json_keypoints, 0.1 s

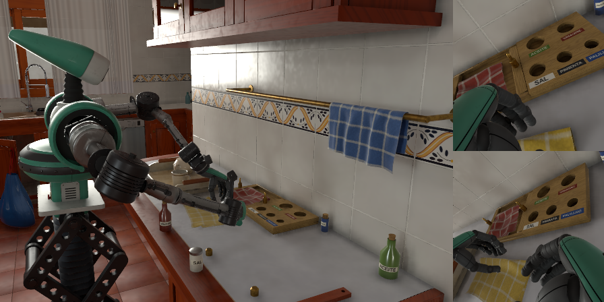R 416 -265 122, -17 94 -28, 96 9 -27, 33, tips 15 23 125, 21 70 125, 4 71 125, -12 71 122, -28 73 109. L 486 -111 79, 0 -18 -98, -99 -11 2, 31, tips 16 -24 125, 21 -69 125, 4 -69 125, -13 -70 122, -27 -72 109. Base. Camera -90 -1316 591, 43 87 -23, 89 -45 -1
{"right": {"points": [436.5, -378.3, 155.9, 390.6, -267.6, 129.0, 441.1, -262.6, 115.0], "thumb": [14.7, 22.9, 124.8], "index": [20.9, 70.3, 125.4], "middle": [3.9, 70.7, 125.3], "ring": [-12.1, 71.1, 121.6], "little": [-27.8, 73.4, 109.3]}, "left": {"points": [486.2, -89.2, 196.6, 461.3, -113.8, 79.0, 511.6, -108.1, 78.1], "thumb": [15.5, -23.6, 124.7], "index": [20.9, -69.2, 125.2], "middle": [4.3, -69.4, 124.9], "ring": [-12.7, -69.8, 121.7], "little": [-27.1, -72.2, 109.2]}, "base": [0.0, 0.0, 0.000]}

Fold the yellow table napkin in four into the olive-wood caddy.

{"right": {"points": [439.5, -379.0, 160.4, 390.5, -271.4, 126.8, 442.0, -263.9, 117.3], "thumb": [14.6, 23.0, 124.8], "index": [20.9, 70.2, 125.4], "middle": [3.8, 70.7, 125.3], "ring": [-12.1, 71.1, 121.7], "little": [-27.8, 73.2, 109.3]}, "left": {"points": [490.5, -109.8, 188.4, 464.6, -121.5, 69.2, 514.5, -122.3, 68.9], "thumb": [14.5, -24.6, 124.7], "index": [20.9, -69.1, 125.3], "middle": [4.2, -69.3, 125.0], "ring": [-12.7, -69.7, 121.7], "little": [-27.1, -71.9, 109.2]}}
